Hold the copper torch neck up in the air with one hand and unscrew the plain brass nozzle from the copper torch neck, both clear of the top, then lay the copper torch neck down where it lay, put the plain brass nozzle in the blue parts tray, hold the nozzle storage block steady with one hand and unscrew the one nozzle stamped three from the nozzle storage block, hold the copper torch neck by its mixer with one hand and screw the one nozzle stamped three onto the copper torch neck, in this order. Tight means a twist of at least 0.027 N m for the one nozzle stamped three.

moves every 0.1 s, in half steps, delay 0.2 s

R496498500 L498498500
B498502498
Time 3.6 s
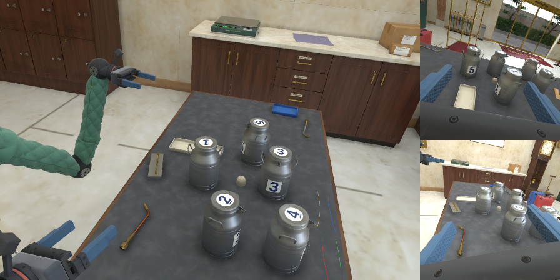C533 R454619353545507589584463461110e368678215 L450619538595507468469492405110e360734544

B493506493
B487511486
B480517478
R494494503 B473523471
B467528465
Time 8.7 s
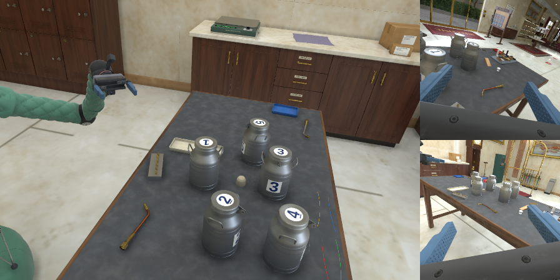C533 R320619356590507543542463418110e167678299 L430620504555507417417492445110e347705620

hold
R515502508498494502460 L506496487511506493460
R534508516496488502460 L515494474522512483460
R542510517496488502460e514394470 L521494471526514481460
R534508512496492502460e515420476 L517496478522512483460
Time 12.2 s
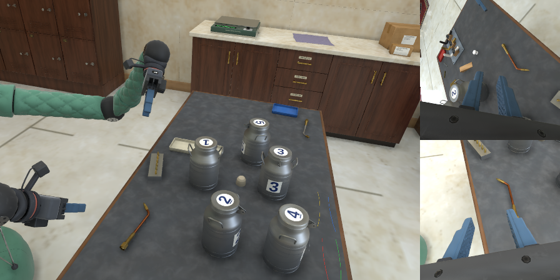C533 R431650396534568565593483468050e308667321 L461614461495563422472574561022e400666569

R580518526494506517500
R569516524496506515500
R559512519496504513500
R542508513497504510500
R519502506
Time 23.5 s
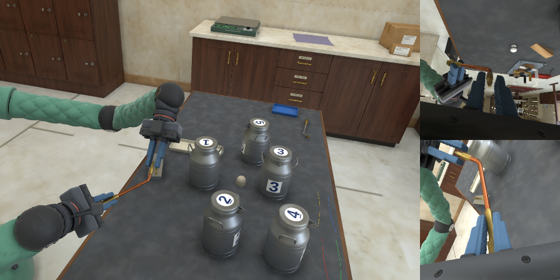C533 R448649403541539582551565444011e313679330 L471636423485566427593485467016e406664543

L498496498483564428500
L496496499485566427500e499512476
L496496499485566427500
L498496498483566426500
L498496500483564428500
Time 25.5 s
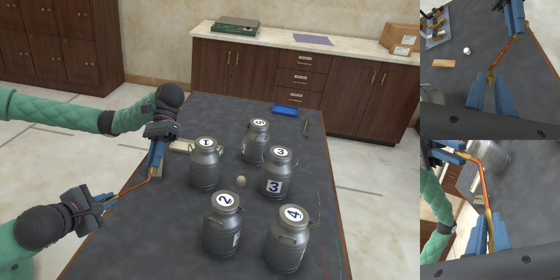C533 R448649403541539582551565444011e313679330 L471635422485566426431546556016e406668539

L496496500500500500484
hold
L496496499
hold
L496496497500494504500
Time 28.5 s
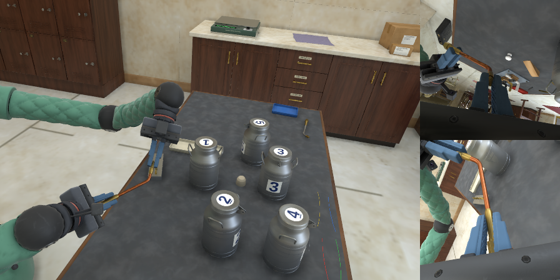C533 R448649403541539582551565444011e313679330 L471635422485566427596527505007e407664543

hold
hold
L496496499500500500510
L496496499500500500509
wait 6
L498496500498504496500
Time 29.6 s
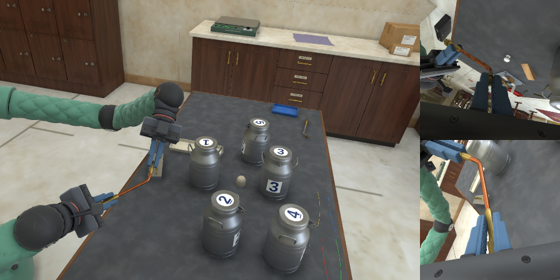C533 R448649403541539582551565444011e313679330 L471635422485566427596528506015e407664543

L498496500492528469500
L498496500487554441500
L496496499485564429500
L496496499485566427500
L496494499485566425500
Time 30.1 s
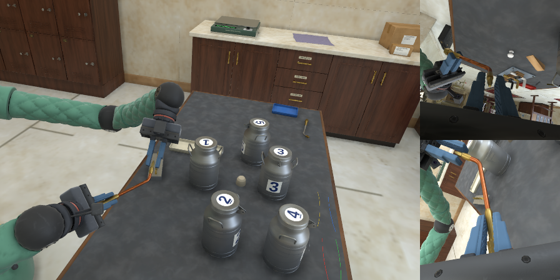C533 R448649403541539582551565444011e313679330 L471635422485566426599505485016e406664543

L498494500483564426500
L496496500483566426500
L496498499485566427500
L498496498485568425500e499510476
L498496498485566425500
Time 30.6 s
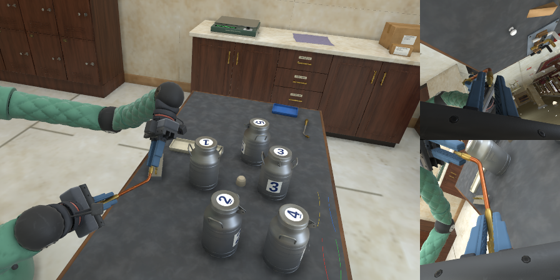C533 R448649403541539582551565444011e313679330 L471635423485566426553442438016e406665542

L496496499483566426500
L496496500483566428500
L498496500485568425500
L498496500484568423500
L496496499483566428500
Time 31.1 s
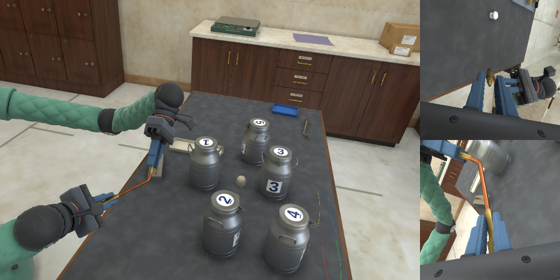C533 R448649403541539582551565444011e313679330 L471635422485566426454429447016e406667540

L496496500483566426500
L498496500485564427500
L498496500485566425500e499510478
L496496499483568426500
L496498497483566428500
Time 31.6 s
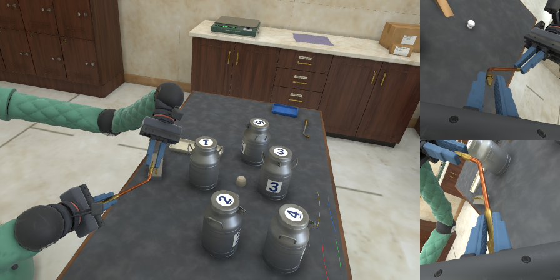C533 R448649403541539582551565444011e313679330 L471635423485566426404473495016e406667540

L498496498485566427500
L496494500485560431500
L496494499491538457500
hold
L498496498500502498500
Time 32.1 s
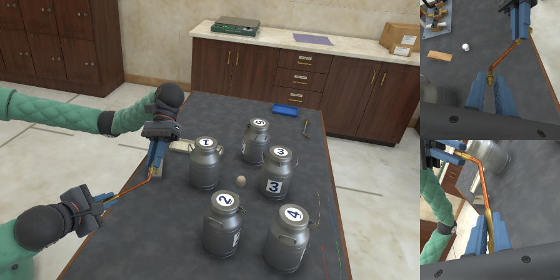C533 R448649403541539582551565444011e313679330 L471635423485566426428544554016e406668539

hold
hold
L496496500500500500484
hold
hold
hold
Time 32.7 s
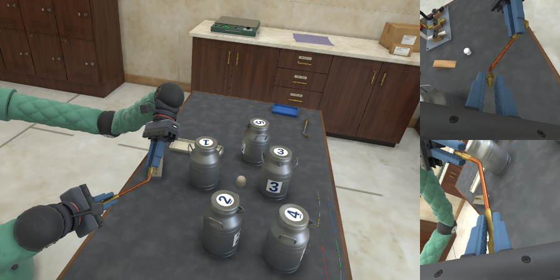C533 R448649403541539582551565444011e313679330 L471635422485566426431546556008e406668539

L498496500501496506500
L498496500506472532500
L496496500513446557500
L496494500517436570500
L498496498517434574500
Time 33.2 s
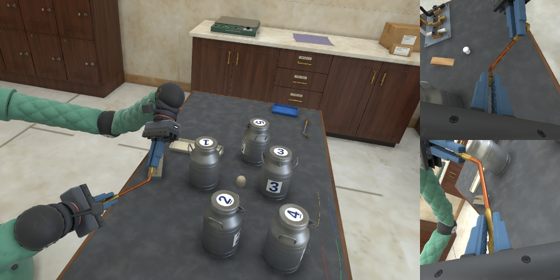C533 R448649403541539582551565444011e313679330 L471635423485566426417532546007e406668539

L498496498515434573500e500504486
L496496500515432575500
L496496500517434572500
L498496500517436572500
L496496500515436573500
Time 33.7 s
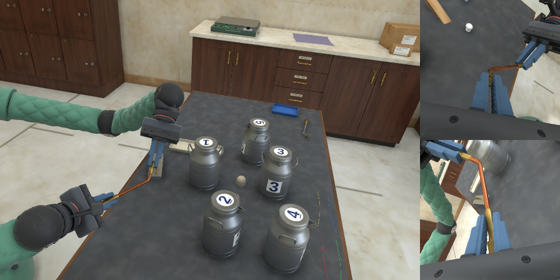C533 R448649403541539582551565444011e313679330 L471635422485566426405469492007e406668540

L496496500515434575500
L498496500517434572500
L498496500517434574500e500500486
L496496499515434575500
L496496499517434572500
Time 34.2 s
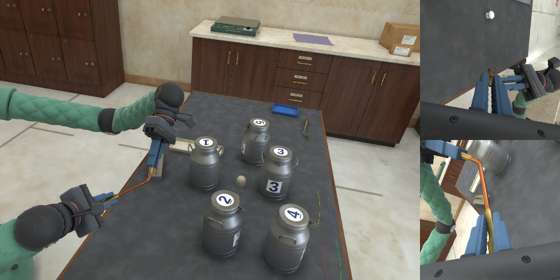C533 R448649403541539582551565444011e313679330 L471635423485566426467426441007e406666541

L496496500517434572500
L496494500515434575500
L498494500515434575500
L498496498517434572500
L496496499517434572500e502502484
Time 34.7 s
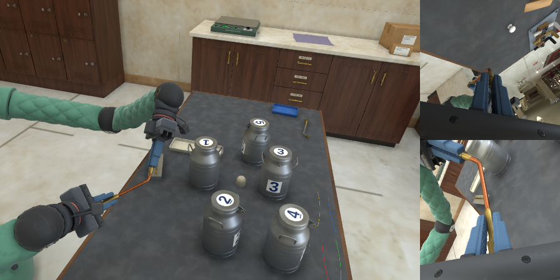C533 R448649403541539582551565444011e313678330 L471635423485566426557445439007e406665542

L496496500515434573500
L498496500515434573500
L498494500515438571500
L496494500509462543500
hold
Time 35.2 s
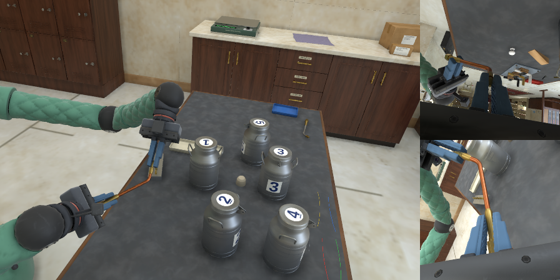C533 R448649403541539582551565444011e313679330 L471635423485566426599516495007e407664543

hold
hold
L498496500500500500510
L498496500500500500509
hold
L496496499
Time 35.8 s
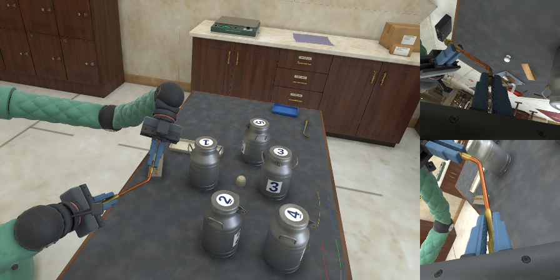C533 R448649403541539582551565444011e313679330 L471635423485566427596528506007e407664543

L496496499496514482500
L496496499490542453500
L498496500486560433500
L498496498483564430500
L496496499485566425500
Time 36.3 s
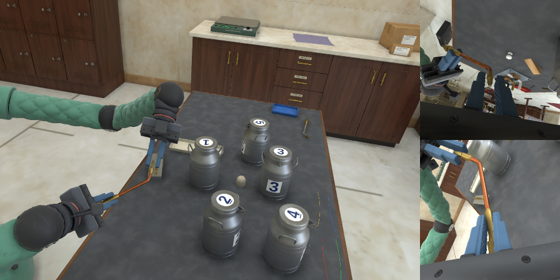C533 R448649403541539582551565444011e313679330 L471635423485566426599505485016e406664543

L496496499485568425500
L496496500485568425500
L498496500483566426500
L498496498483566428500e499512478
L496496499485566425500
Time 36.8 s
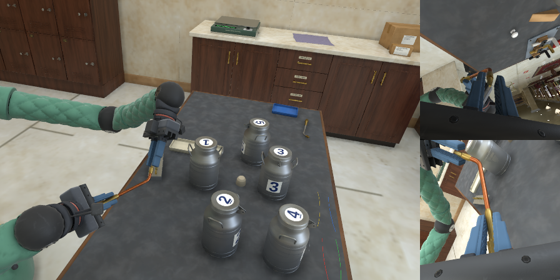C533 R448649403541539582551565444011e313679330 L471635423485566426553443438016e406665542

L496496499485566425500
L496496500483566428500
L496496499483566428500
L498496498483568426500
L498496500485566425500
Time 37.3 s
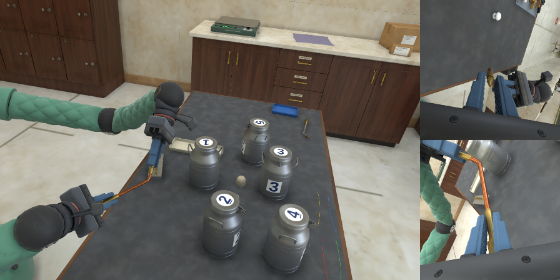C533 R448649403541539582551565444011e313679330 L471635423485566426472426439016e406666541

L496496500485566425500
L496496500483566428500e499510478
L498496498483566426500
L498498498485564427500
L496496499485566425500
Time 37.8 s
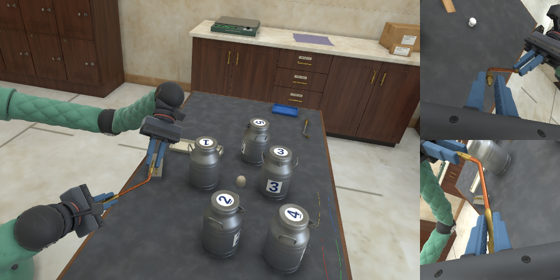C533 R448648403541539582551565444011e313679330 L471635423484566426404473496016e406668539

L496496499483568426500
L496496499483568426500
L498496500487550445500
L498494500495524472500
hold
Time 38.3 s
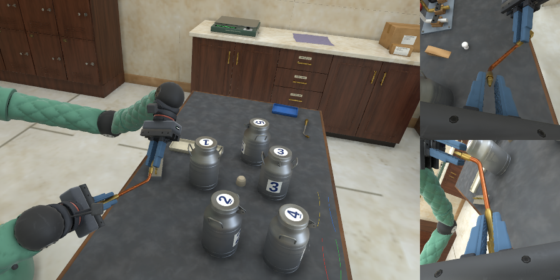C533 R448649403541539582551565444011e313679330 L471635423485566426420536549016e406668539

L496496499
hold
hold
L498496500500500500484
hold
hold
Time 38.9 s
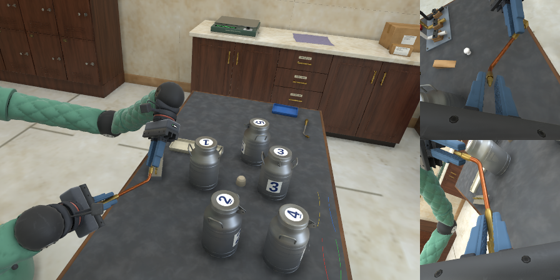C533 R448649403541539582551565444011e313679330 L471635423485566426431546556016e406668539

L496496499
hold
hold
L496496499501496506500
L496496499506472532500
L496496499513446559500e500504486
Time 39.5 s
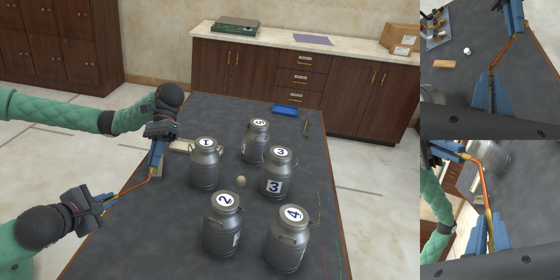C533 R448649403541539582551565444011e313679330 L471635423485566426429545555007e406668539

L496494499517436570500
L496496499515436573500
R498496500498500500500 L496496500515434573500
L498496500517434574500
L498494498517436572500
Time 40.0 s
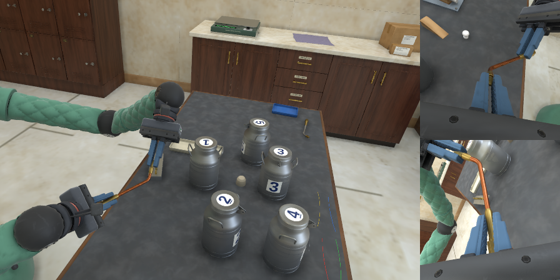C533 R448649403541539582551565444011e313679330 L471635423485566426401490511007e406668539

L496496499517434572500
L496496500515434573500e501504488
L496496500515434573500
L498498500517432574500
L498496500517434574500
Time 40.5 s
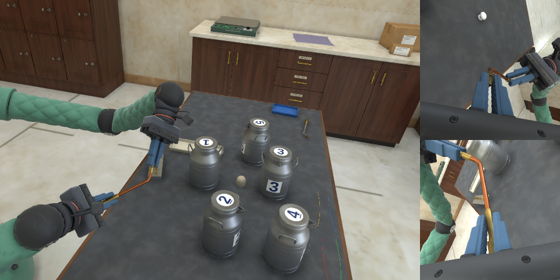C533 R448649403541540582551564443011e313678330 L471635423485566426450431448007e406667540

L496496500515434573500
L496496500515434573500
L496494500515434573500
L498494498517434572500e502500482
R496496499 L498496498517434574500
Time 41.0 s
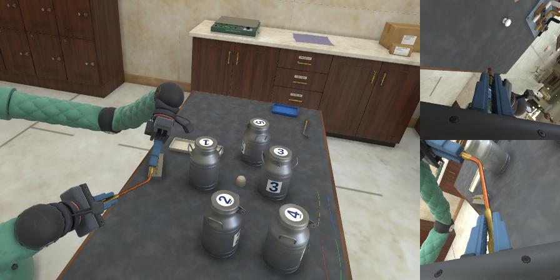C533 R448649403541540582551564443011e313678330 L471635423485566426540436435007e406665542

L498496498515434575500
L498494500515432575500
L496494500515432575500
L496496500515434573500
L496496500515438569500
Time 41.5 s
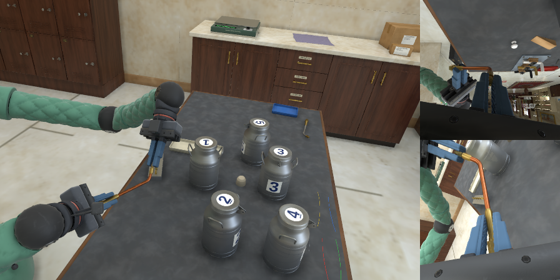C533 R448648403541540582551564443011e313678330 L471635423485566426595488470007e406665542

R498496498502500500500 L498496500509462543500
hold
L496496500500498502500
hold
hold
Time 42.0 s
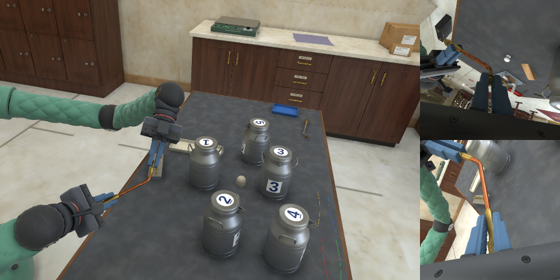C533 R448649403541539582551565444011e313678330 L471635423485566426596528506007e406663544

L498496498500500500510
L498496498500500500509
hold
hold
hold
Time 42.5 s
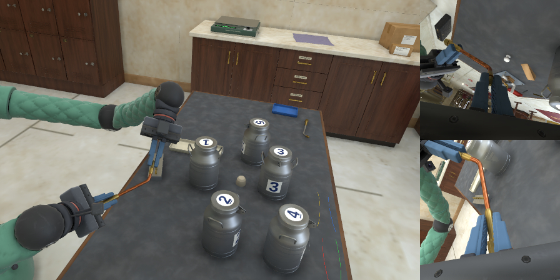C533 R448649403541539582551565444011e313678330 L471635423485566426596528506007e407663544

hold
L496496500499506494500
L496496500492528469500
L498496498487552441500
L498496498485564427500
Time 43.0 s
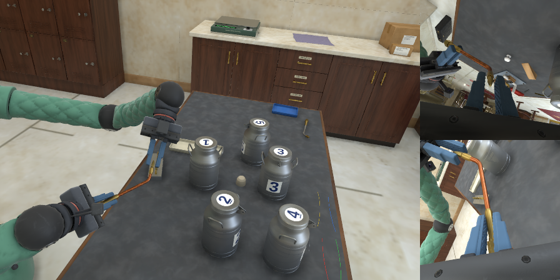C533 R448649403541539582551565444011e313678330 L471635423485566426598519497016e406664544

L496494499485568425500
L496496500485568425500e501510476
L498496500483568426500
L498496498483564428500
L496496499485564427500
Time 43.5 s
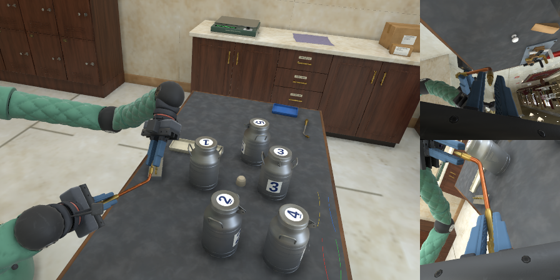C533 R448649403541539582551565444011e313678330 L471635423485566426567452443016e406665542

L496496499485566425500
L496496499483566426500
L496496499483566428500
L498496498485568425500
L498496498485568425500
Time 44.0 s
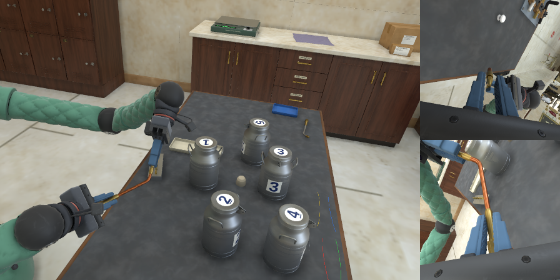C533 R448649403541539582551565444011e313678330 L471635423485566426490425435016e406666541

L496496500483566426500e500512480
L496496500483566426500
L498498500485566425500
L498496500485568425500
L496496499483568426500
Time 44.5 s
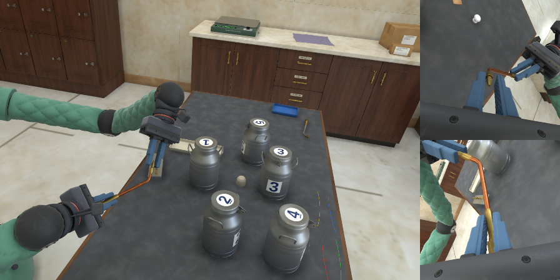C533 R448649403541539582551565444011e313678330 L471635423485566426414454477016e406668540

L496496499483566426500
L496496499485566425500
L498496500485566427500
L498496498486562433500
L496496499491538457500
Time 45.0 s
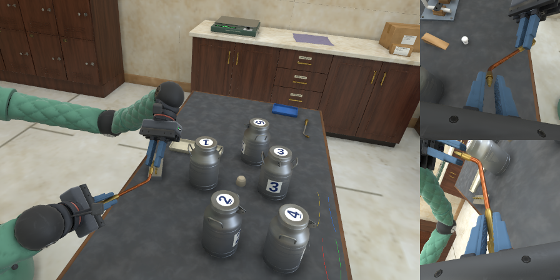C533 R448649403541539582551565444011e313678330 L471635423485566427411523539016e406668539

L496496499496512484500
hold
hold
L498496500500500502484
hold
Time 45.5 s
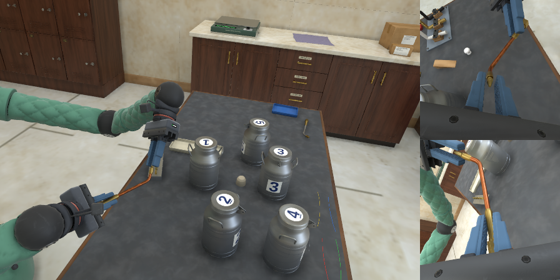C533 R448649403541539582551565444011e313678330 L471635423485566426431546555016e406668539

hold
hold
L496494500500496504500
L496494500506472530500e500508482
L496496499513448559500
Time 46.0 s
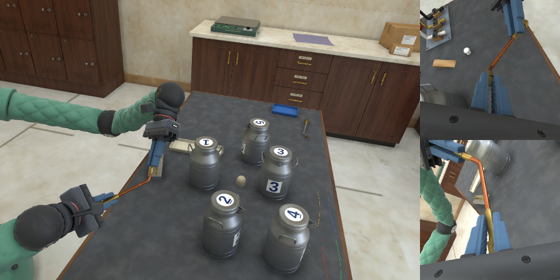C533 R448649403541539582551565444011e313678330 L471635423485566426429545555007e406668539

L498496498515436573500
L498494500515434573500
L496494500517434572500
L496494500517434572500
L496496499515434573500
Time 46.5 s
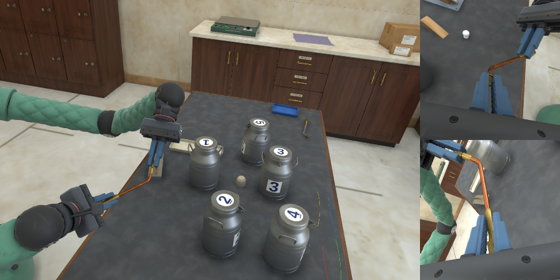C533 R448649403541539582551565444011e313678330 L471635423485566426401490512007e406668539

L498496500515434573500
L498496500515434575500
L498496500515432575500
L496496500517434572500e501502488
L496496500517434574500
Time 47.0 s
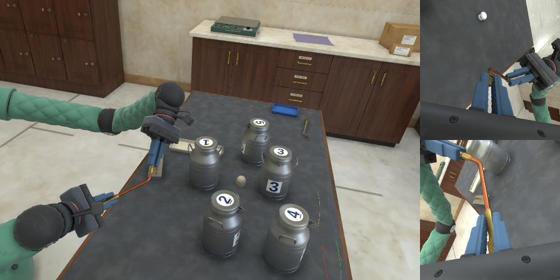C533 R448649403541539582551565443011e313678330 L471635423485566426442433453007e406667540

L498496498515434575500
L498496500515434573500
L496496500517434572500
L496494500517432574500
L496494499517432574500e500502486
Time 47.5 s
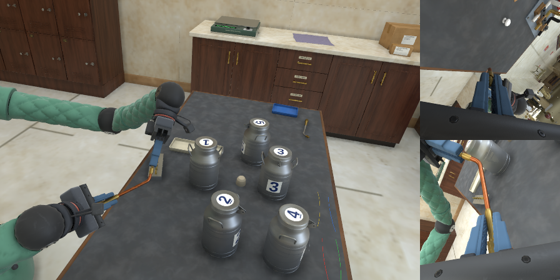C533 R448649403541539582551565444011e313678330 L471635423485566426531432433007e406666541

L498496500517434574500
L498496498515436573500
L498496500515432575500
L496494500517434572500
L496494500515438569500
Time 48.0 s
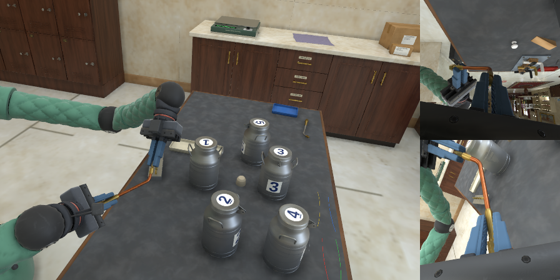C533 R448649403541539582551565444011e313678330 L471635423485566426595488470007e406665542

L496496500509462543500
hold
L498496500500498502500
hold
hold
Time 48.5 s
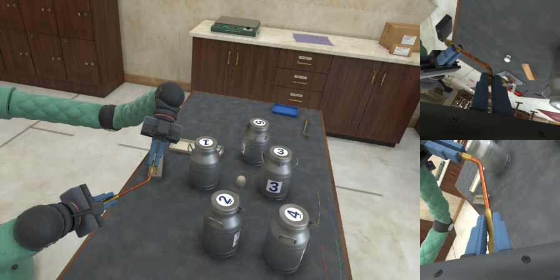C533 R448649403541539582551565444011e313678330 L471635423485566426596528506007e407663543

L496496500500500500510
L496496500500500500509
hold
L498496498
L498496498499504494500
L496496499492530467500
L496496500486556437500
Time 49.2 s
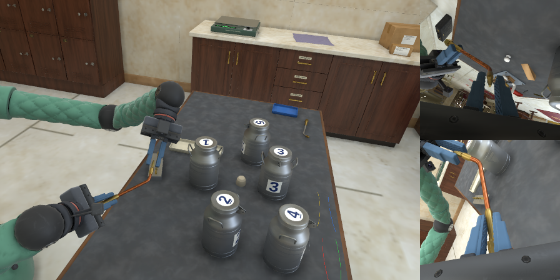C533 R448649403541539582551565444011e313678330 L471635423485566426596529506016e407664543

L498496500485566425500
L498494498484570421500
L496496499482570422500
L496496499482572422500e499514476
L498496498484570423500
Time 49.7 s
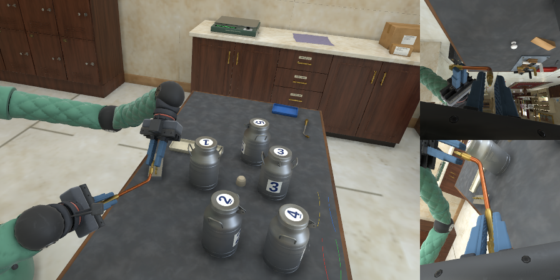C533 R448649403541539582551565444011e313678330 L471635423485566426588475460016e406664543

L498496498482570422500
L496496500482570422500
L496496500482572420500
L496496499482570422500
L496498499482570422500
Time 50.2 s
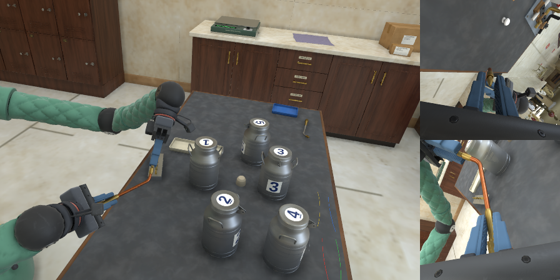C533 R448649403541539582551565444011e313678330 L471635423485566426509427433016e406666541

L498496498484570421500
L498496500484570419500
L496496500482572420500e500510480
L496496500482572422500
L498496498482570422500
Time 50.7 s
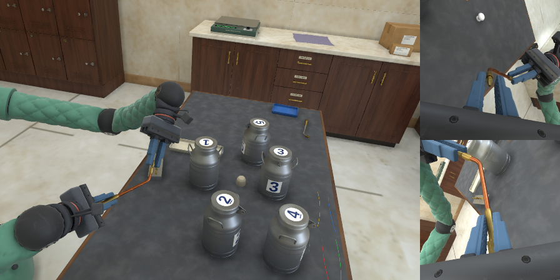C533 R448649403541539582551565444011e313678330 L471635423485566426421447468016e406667540

L498496498482568424500
L496496499482572422500
L496496499484570421500
L498496498484568421500
L498494500482570424500e500506480
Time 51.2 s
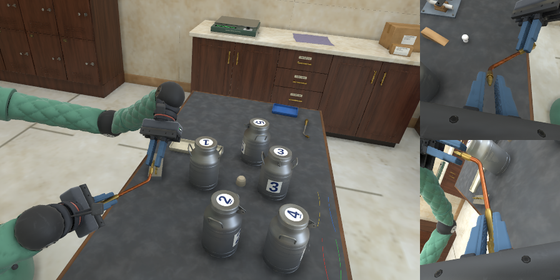C533 R448649403541539582551565444011e313678330 L471635423485566426408517534016e406668539

L496496500482572422500
L496496499482572422500
L496496499484570421500
L496496499485564427500
L498496500490542453500
